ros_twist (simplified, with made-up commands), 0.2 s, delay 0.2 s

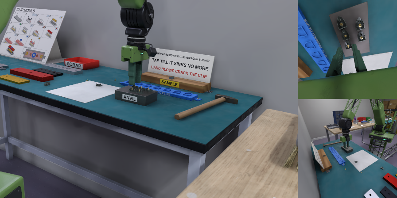R 806 -118 48, 0 0 -100, -97 25 0, 27. Camera -232 -471 338, 92 26 -30, 29 -96 5

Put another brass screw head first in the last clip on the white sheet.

twist: {linear: {x: 0.188, y: 0.139, z: -0.020}, angular: {x: 0.00, y: 0.01, z: 0.16}}
gripper: {position: 0.014}
